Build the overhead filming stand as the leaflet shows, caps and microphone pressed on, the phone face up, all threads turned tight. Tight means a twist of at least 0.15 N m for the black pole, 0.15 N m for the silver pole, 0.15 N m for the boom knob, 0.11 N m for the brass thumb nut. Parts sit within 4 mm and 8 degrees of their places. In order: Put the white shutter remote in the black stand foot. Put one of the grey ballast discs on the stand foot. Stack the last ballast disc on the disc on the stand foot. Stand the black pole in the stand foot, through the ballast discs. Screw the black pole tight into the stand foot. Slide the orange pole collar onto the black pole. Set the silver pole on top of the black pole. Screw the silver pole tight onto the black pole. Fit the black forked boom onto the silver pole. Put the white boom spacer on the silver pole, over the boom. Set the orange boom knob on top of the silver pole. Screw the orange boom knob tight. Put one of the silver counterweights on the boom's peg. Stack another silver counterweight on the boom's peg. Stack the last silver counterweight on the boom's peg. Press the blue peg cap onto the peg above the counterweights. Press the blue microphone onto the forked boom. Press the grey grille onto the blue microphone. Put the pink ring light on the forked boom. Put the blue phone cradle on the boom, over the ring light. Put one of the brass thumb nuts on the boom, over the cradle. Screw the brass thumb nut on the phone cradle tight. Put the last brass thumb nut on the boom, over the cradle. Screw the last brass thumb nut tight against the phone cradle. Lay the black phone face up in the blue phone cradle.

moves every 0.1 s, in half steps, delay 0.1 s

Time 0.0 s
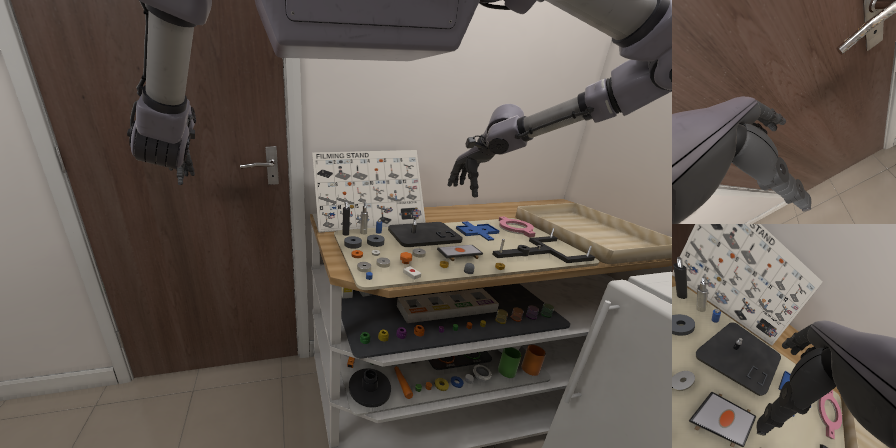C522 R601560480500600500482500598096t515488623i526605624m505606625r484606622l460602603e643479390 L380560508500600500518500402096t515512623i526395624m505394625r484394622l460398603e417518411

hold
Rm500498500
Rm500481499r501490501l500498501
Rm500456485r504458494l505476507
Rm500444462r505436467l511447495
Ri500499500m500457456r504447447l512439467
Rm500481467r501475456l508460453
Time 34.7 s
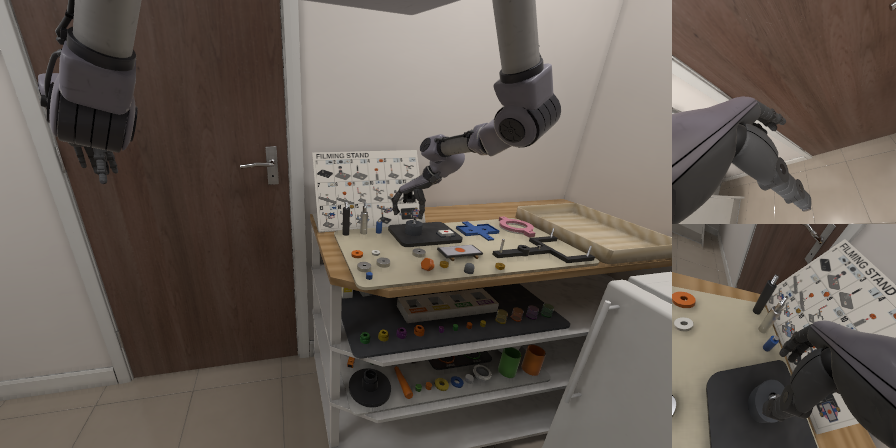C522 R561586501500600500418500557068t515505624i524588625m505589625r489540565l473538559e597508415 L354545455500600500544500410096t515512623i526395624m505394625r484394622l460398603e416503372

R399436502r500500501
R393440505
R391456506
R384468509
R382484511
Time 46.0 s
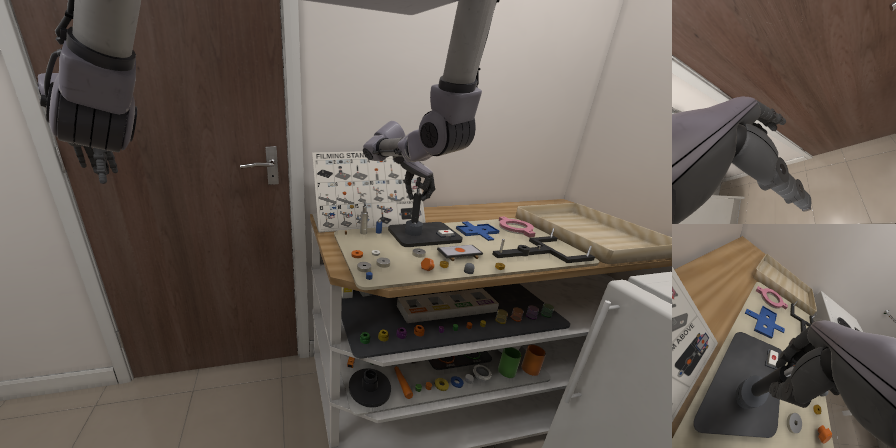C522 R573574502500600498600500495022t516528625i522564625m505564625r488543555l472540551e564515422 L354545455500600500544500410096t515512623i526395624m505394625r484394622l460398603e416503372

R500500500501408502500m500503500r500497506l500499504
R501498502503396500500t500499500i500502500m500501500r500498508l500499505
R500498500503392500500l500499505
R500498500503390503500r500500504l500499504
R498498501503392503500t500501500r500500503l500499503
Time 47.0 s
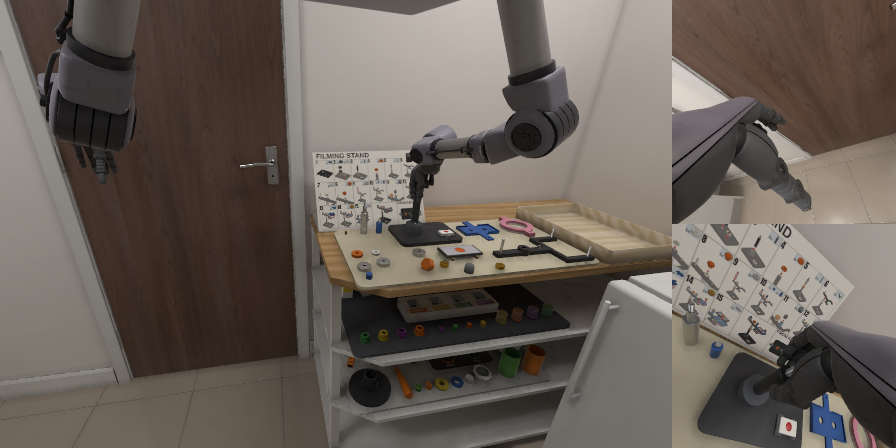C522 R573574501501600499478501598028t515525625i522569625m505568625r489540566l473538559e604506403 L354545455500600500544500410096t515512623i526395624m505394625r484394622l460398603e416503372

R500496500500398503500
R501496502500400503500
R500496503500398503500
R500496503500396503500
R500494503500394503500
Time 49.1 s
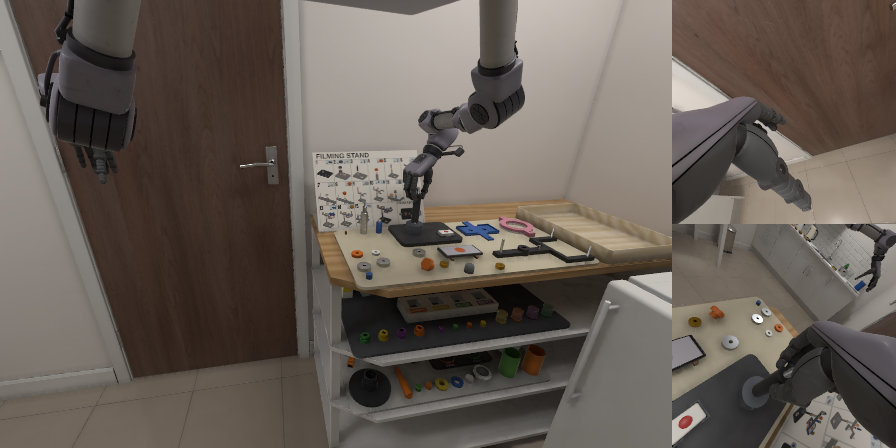C522 R573574501500600500414500449021t515526625i522562625m505561626r489540566l473538560e594500441 L354545455500600500544500410096t515512623i526395624m505394625r484394622l460398603e416503372

Ri500495500
Rt500508498i500498499m500496498
Rt501514497i500496499m500492498r500500497l500500497
Rt501516496i500495498m500491498
R500500500500502500500r500500497
R500500500500526500500i500494498m500492497r500500497l500500498
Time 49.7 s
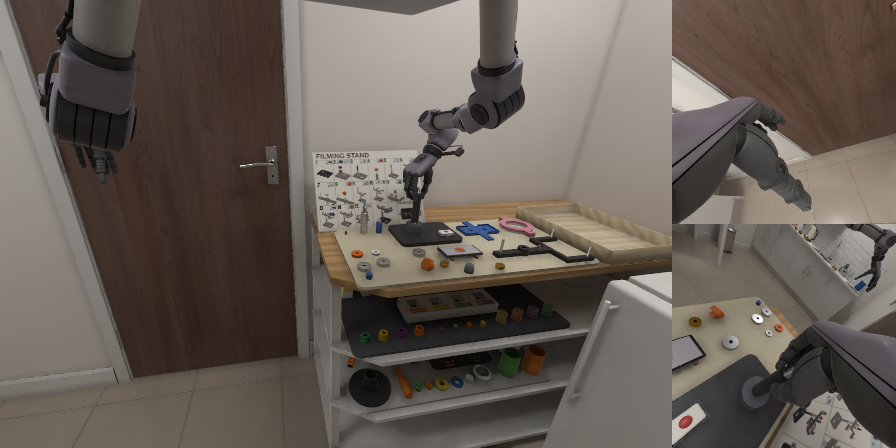C522 R573574501500600500414500449018t515528625i522561625m505561626r489540563l473538557e594500441 L354545455500600500544500410096t515512623i526395624m505394625r484394622l460398603e416503372

R500500500502562499500r500500497l500500498
R500502500502590499500t501515496i499494498l500500498
R500502500500602500500t501517495i499492497m500491496r500500497l500500498
R501500502501606502500t502519494m500490496l500501498
R501502502501606502500t502520494i499491497r500501497l500501498
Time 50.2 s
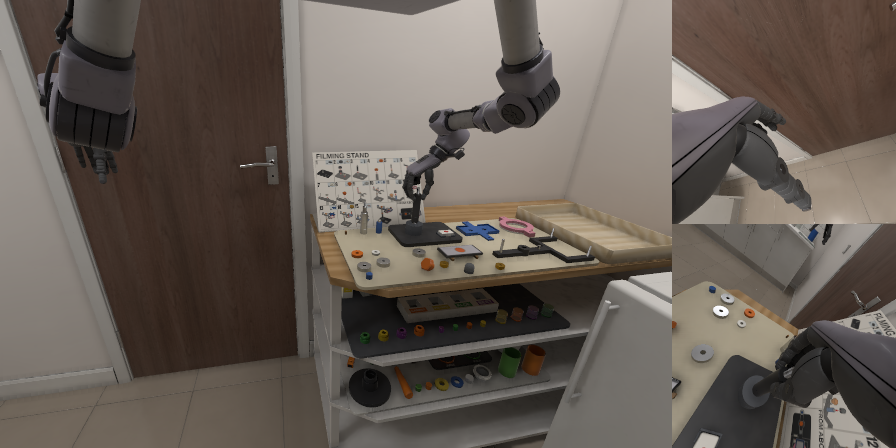C522 R573574501501600499401501513017t515528625i522561625m505561626r489540559l473538554e611497425 L354545455500600500544500410096t515512623i526395624m505394625r484394622l460398603e416503372

R501502502503606500500l500501498
R500500500503602500500m500489495l500501498
R500500500503600500500t501519494r500501499
R501502502500600500500
R501500502502600499500
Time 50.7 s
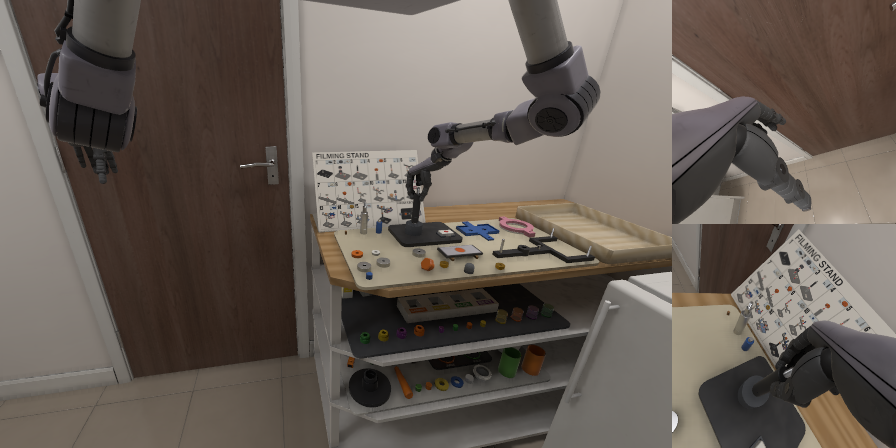C522 R573574501500600499452500588017t515529624i522561625m505561626r488541557l472539551e607504405 L354545455500600500544500410096t515512623i526395624m505394625r484394622l460398603e416503372

R501500502502604499500r500501499l500501499
R500500500502608499500
R501500502500608497500
R501500502500610497500
R503500500500610497500
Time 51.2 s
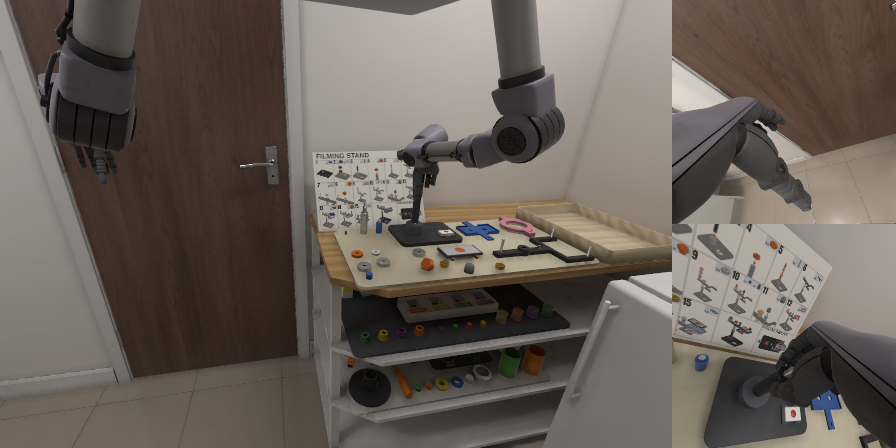C522 R573574502499600500533501594017t515529624i522561625m505561626r488543556l472540551e589512401 L354545455500600500544500410096t515512623i526395624m505394625r484394622l460398603e417503372

R502500499500606497500
R502500499499608498500
R502500499499604498500
R502500499499600498500
R502500499499576498500
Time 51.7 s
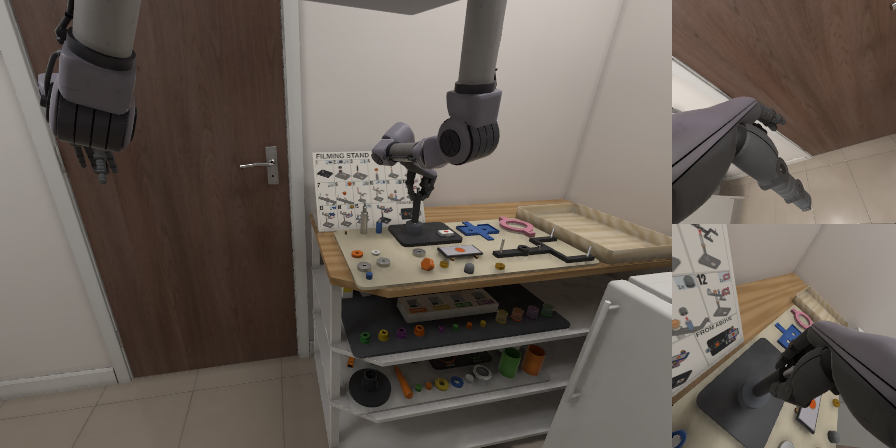C522 R573574502499600501599500516017t515529624i522561625m505560625r488543556l472540550e566515420 L354545455500600500544500410096t515512623i526395624m505394625r484394622l460398603e417503372

R500500500497538500500
R500498500497512500500
hold
hold
R500500500500498500500t501511497i500495498m500494498
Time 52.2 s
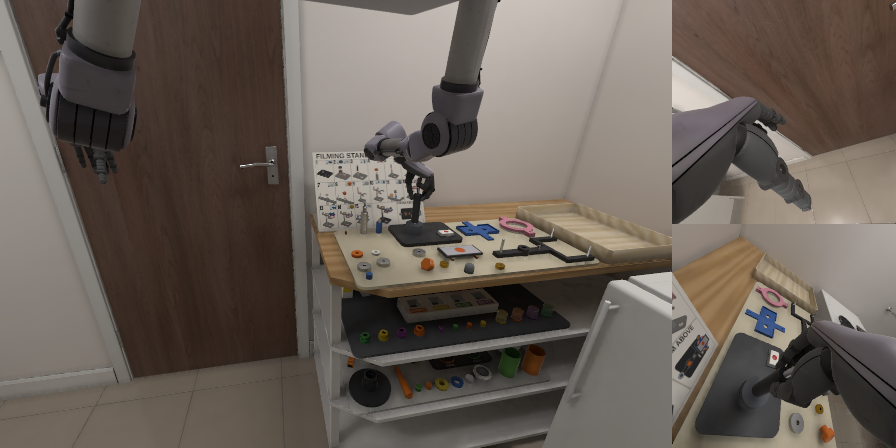C522 R573574502500600500600500490017t515529624i522561625m505560625r488543556l472540550e564514425 L354545455500600500544500410096t515512623i526395624m505394625r484394622l460398603e416503372

R500500500500492500500t500501500i500499500m500499500
R499500498500462500500t500499500i500501500m500501500
R499500498500430500500
R499500498500406500500t500499500i500501500m500501500
R498500501501396502500i500501500m500501500
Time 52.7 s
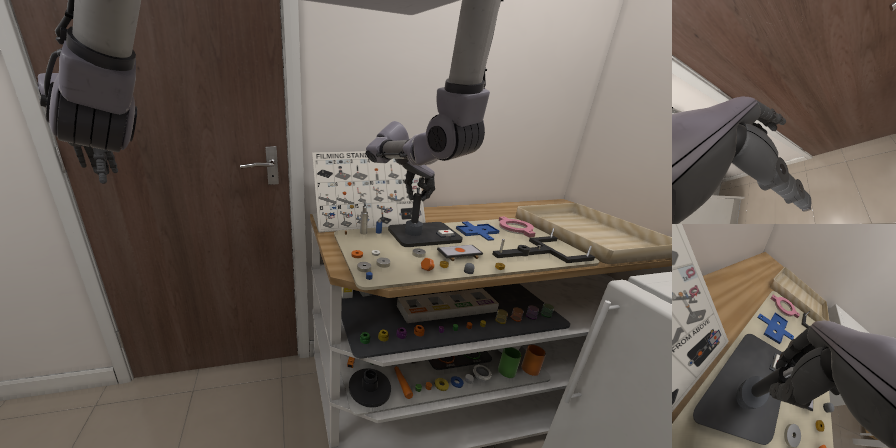C522 R573574502500600499597500525021t515527625i522563625m505562626r488543556l472540550e569516414 L354545455500600500544500410096t515512623i526395624m505394625r484394622l460398603e416503372

R498500501501396502500t500496500i500504500m500505500
R499500498501394502500i501506499m500508499r500498504l500498504
R499500498501394502500t500499500i500505500m500506500r500497506l501497505
R500500500501394502500i500502500m500502500r500497507l501498506
R500498500501394502500r500499506l500499505
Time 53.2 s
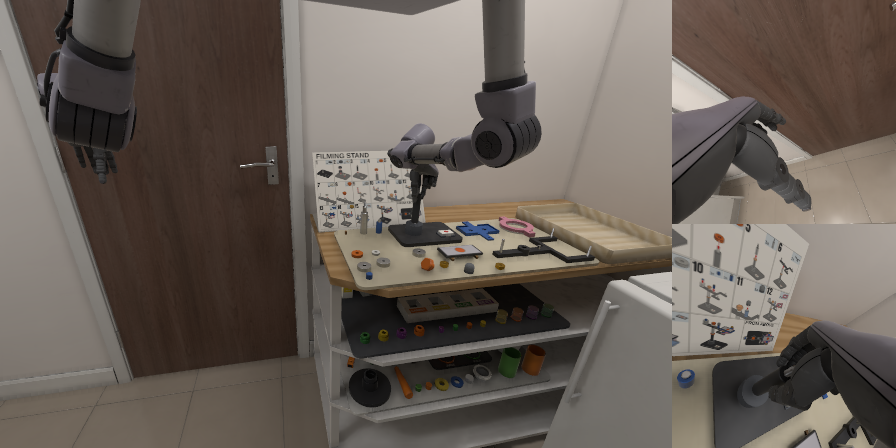C522 R573574501500600499534500594030t515524625i522569625m505569626r489540560l473538554e590512401 L354545455500600500544500410096t515512623i526395624m505394625r484394622l460398603e416503372

R500498500501394502500r500500504l500500504
R502500499501394502500r500501503
R500498500500400503500
R500498500498400501500
R503498500498404501500t500501500
